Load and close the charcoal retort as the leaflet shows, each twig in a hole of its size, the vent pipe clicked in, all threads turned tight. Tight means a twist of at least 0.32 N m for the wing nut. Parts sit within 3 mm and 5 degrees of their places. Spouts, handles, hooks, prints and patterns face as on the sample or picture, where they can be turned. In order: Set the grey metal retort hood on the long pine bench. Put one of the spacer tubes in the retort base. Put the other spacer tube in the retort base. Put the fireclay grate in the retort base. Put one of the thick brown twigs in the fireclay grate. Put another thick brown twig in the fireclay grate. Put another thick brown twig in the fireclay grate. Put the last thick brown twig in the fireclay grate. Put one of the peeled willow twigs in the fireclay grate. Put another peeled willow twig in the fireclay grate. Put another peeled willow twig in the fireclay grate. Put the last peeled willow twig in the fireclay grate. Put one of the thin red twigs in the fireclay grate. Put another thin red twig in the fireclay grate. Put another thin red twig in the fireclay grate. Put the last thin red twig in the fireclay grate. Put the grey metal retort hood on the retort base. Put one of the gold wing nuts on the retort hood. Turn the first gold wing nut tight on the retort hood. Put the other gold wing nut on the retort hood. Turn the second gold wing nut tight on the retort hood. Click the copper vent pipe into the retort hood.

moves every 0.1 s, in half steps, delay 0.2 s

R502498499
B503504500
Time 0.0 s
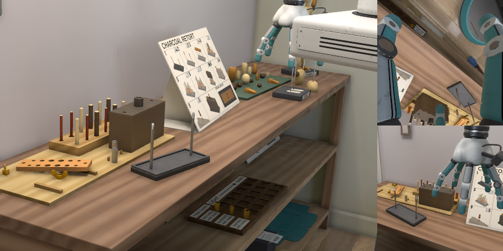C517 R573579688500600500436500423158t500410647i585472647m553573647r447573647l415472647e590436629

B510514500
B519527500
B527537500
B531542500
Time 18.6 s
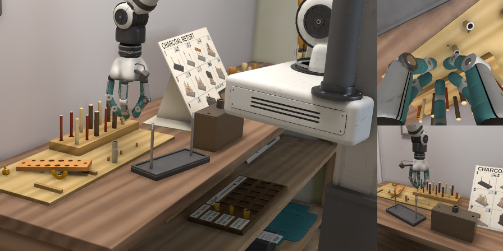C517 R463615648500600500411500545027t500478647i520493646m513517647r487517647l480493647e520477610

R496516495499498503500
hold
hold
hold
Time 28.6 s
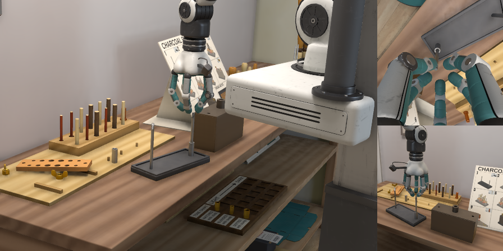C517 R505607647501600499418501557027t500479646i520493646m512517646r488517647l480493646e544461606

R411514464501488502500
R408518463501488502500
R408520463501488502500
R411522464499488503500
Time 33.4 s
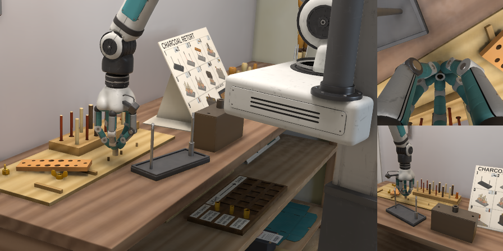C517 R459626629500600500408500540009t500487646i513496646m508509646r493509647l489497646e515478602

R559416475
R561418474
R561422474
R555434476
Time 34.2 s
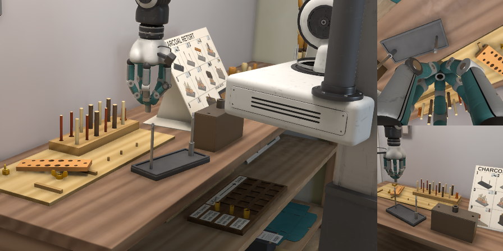C517 R480596620499600500408499540009t500486646i513496646m508509646r493509647l489496646e541457590

hold
R503500501
hold
hold
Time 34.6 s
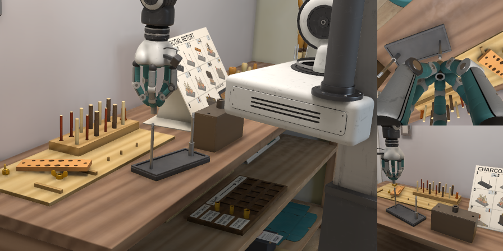C517 R483597619500600500408500540009t500486646i513496646m508509646r493509647l489496646e541456589

R501508502
R502518504499500498500
R502526504
R503530501
R503534501
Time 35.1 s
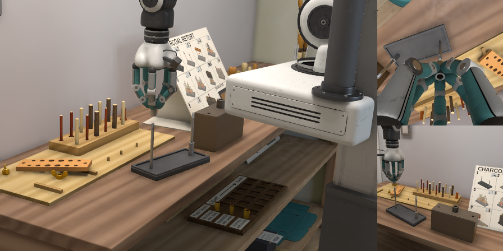C517 R483600619500600500408500540009t500486646i513496646m508509646r493509647l489496646e539457590

R504540500
R503556501
R503570501m491490492r510489491l515502492
R503578501
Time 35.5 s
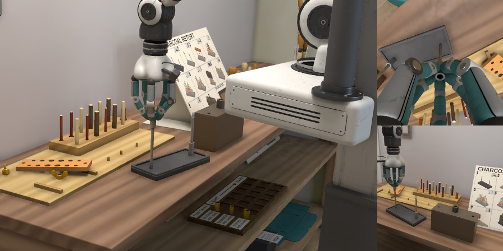C517 R483607620501600500408501540009t500486646i513496646m508509646r493509647l489496646e534461593

R504578500
R504568498
R504554498
R503536501
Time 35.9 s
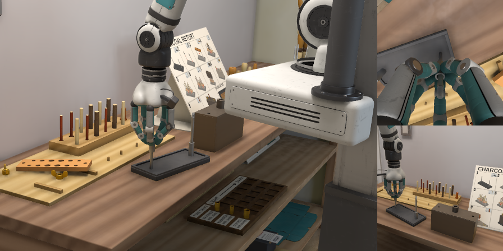C517 R483624620501600500408501540009t500486646i513496646m508509646r493509647l489496647e522470599

R503520501
hold
R502500499
hold
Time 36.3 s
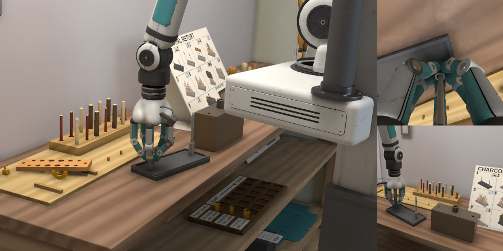C517 R483634620501600500408501540009t500486646i513496646m508509646r493509647l489496647e517476602

hold
R503498501t500508495i488502493m493493494r507492493l512501493
Rt500503498i496501498m498497498r503497498l504500498
Rt500499500i501500500m500501500r500501500l499500500
hold
Rt500499500m500501500r500501500l499500500
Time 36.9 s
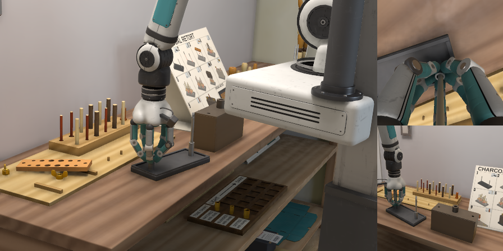C517 R483634620501600500408501540010t500486646i514495646m508510646r493509647l488496647e516476602

Rt500499500i501500500r500500499
Rt500497500i503499500m502502500r498502500l497499500
Rt500494499i506498499m504505499r495507499l492497499
Rt500495500i505498500m503505500r495507500l493498500
Rt500497500i503499500l495498500
hold
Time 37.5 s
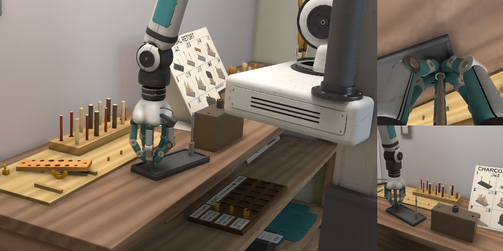C517 R483634620501600500408501540020t500480646i518494646m511514646r490513646l483494646e517476602

R503492501r500501500
R503482501
R502464499
R502448499l501500500
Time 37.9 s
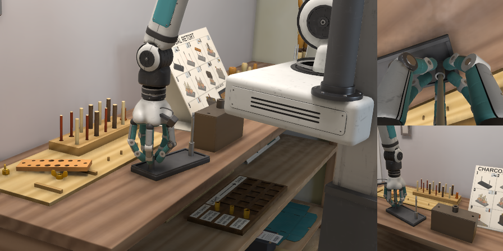C517 R483633620501600500408501540026t500479646i520493646m512516646r487517647l480493647e517476602

R503434501
R504428500
R503432501
R502442499
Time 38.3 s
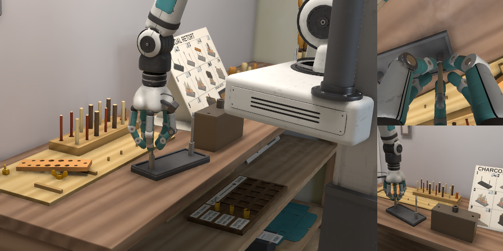C517 R483623620500600500408500540026t500479646i520493646m512516646r488517646l480493647e523469599

R502460499
R503476501
hold
R503496501
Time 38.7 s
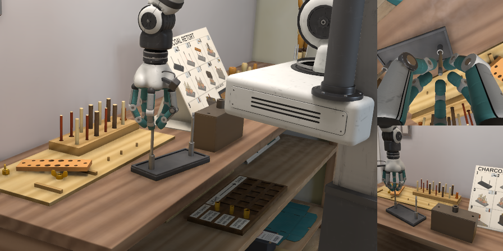C517 R483611619500600500408500540026t500479646i520493646m512516646r488517646l480493647e532462594

hold
hold
Rt500497502i505498502m503504502r498502502l495499502
Rt500480506i528491507m512517506r488516506l475492507
Rt500458506i562480502m526537506r474536506l439481502
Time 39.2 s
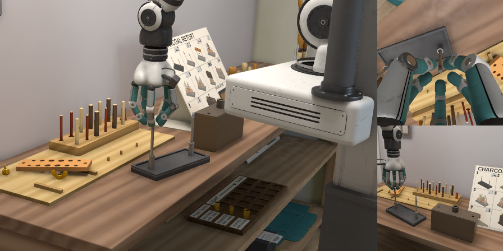C517 R483610620501600500408501540026t500479646i520493646m512516646r488517646l480493647e532462594

Rt500444501i578475486m531543502r468544502l423475488
Rt500452494m530541494r470541494l432478476
Rt500470493i533489484m519526493l459487477
Ri513496492
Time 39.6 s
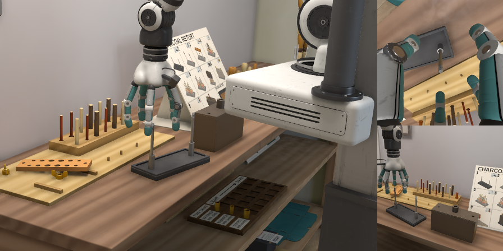C517 R483610620501600500408501540119t500430653i585472647m539553653r461554653l416473648e532462594

Ri510497492
Rl497499497
Ri504499496
R498498496500498500500t500509500i506498495m498497500r502497500
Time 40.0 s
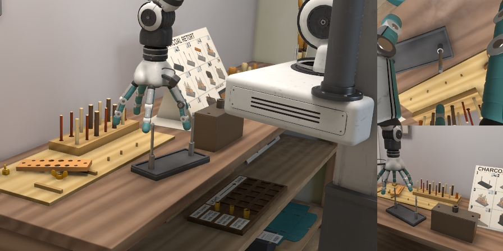C517 R483610620501600500408501540158t500410647i607465635m552572647r448572647l388464630e532462594

R491500491500494500500t500513500m496494500r504494500
R479502483500484500500t500512500m495492500r506492500
R463506473500470500500t500508500m494492500r506491500
R446508461499454498500t500506500m494492500r506491500
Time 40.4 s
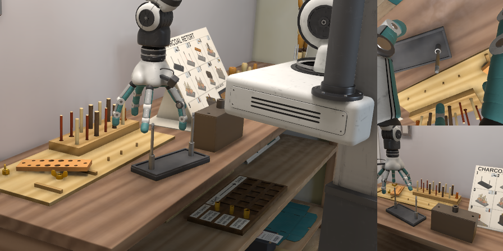C517 R481610618501600500407501536150t500420647i610464632m549568647r451568647l387464629e532462594

R433508452499438498500t500505500m494491500r506491500
R425508453497426499500t500505500m494491500r507491500
R424510460497418499500t500505500m494491500r507491500
R423510472496416497500t500506500m493491500r507491500
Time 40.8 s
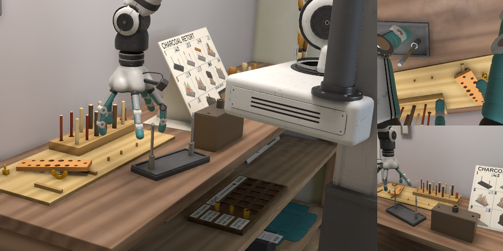C517 R466612608503600500400503491124t500429647i611464631m541556647r459556647l387464629e522467590

R421510482496416497500t500507500m493491500r507491500
R420510495496416500500t500508500m493491500r507491500
R419510507496416500500t500508500m493491500r507490500
R418510518495418498500t500508500m493491500r507490500
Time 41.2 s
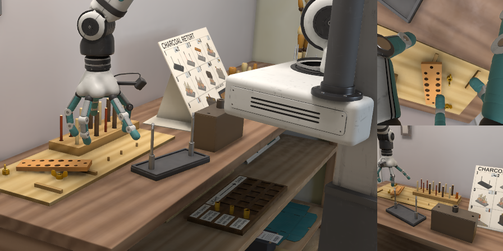C517 R450614604505600500421504439104t500435647i611464631m534547647r466547647l387464629e514474588

R417514525496422497500t500508500m496495500r503496500
R424520527497432499500t500509500m497496500r503496500
R439528522496446502500t500510500m498496500
R460528514496464502500t500503500m499499500r500499500
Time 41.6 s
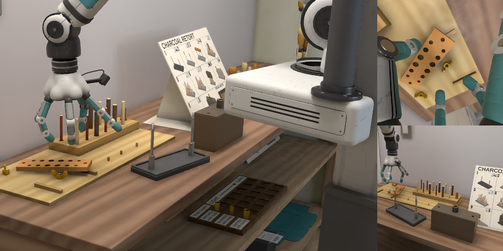C517 R430619608508600500475502403082t500447647i611464631m528538647r473538647l387464629e501490590

R481524507498480501500t500503499i501500499m497495499r503496499l501500501
R495514503500490500500t500502500i501499498m499499500r501499500l500499500
R501506502
Rt500505499i501499498m498497499r502497499l501500501
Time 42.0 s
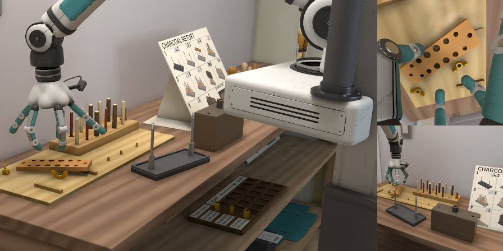C517 R424624610508600499493500400074t500452646i611464631m525535647r475535646l388464629e497497592

Rt500501500i503499497m500501500r500501500l500501500
Rt500501500m500500499r500499500
R503500501t500501500i502500498m501502500r499501500l499500500
R503508501i502499498r499501500
R504520500t500501500
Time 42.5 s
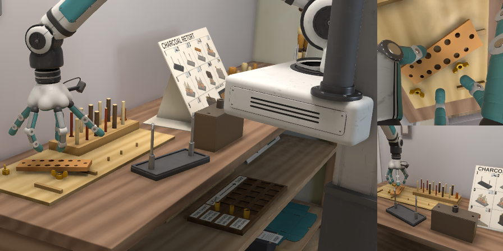C517 R424624611508600500494500400070t500455646i609464633m525534646r475534646l388464629e497498592

R504534498501502502500i502499498
R502544499i504499496
R503544501
R503534501498500501500i503500498
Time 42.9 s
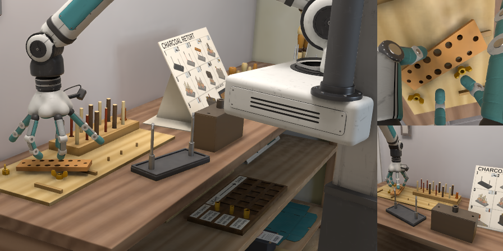C517 R424630610507600500493501400071t500456646i607465634m525535646r475535646l387463629e495501592

R503522501
R504512500i504499497
Ri504498496
R502498499
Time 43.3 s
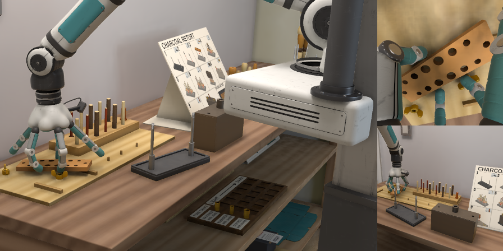C517 R424638611507600499493500400071t500456646i609465633m525535646r475535646l387463629e493506593

Rt500501500m500499500r501499500
Rt500505500m498496500r503497500
hold
Rt500504500m497497500r503496500
Rt500504500m497497500r502496500
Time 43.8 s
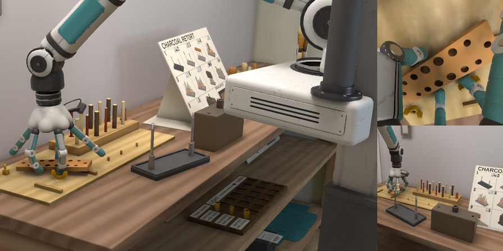C517 R424638610507600499493500400066t500459646i611463630m524533646r476533646l387463629e493507593

Rt500504500m497497500r502496500
Rt500499500m498497500r500499500
Rt500501500m500499500
Rt500505498i500501500m499497499r502497499l502501502
Rt500510497i497501503m497495498r504494498l505502505
Rt500510497i494502505m496494498r505493498l506502505
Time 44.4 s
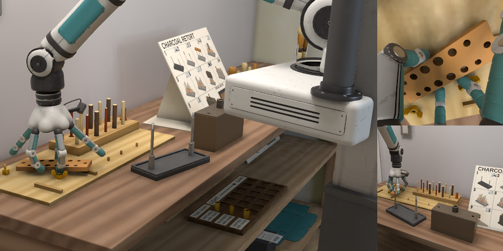C517 R424638610507600499493500400060t500461647i611463630m521530647r478530647l387463629e493507593

Ri493502506l506502505
Ri493502505l506502505
Ri494502505m497494498l506502505
Rr503493498l506502505
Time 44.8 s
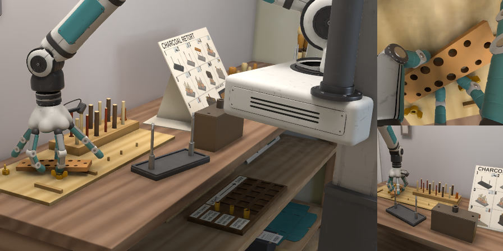C517 R424638610507600499493500400057t500464646i606466635m521530646r479530646l393466634e493507593

R503496501i495502503l505501504
R503486501t500508498i498501502m498494498r502494498
R504474500t500507498i498501501m498495498
R508462498501506502500i497501501
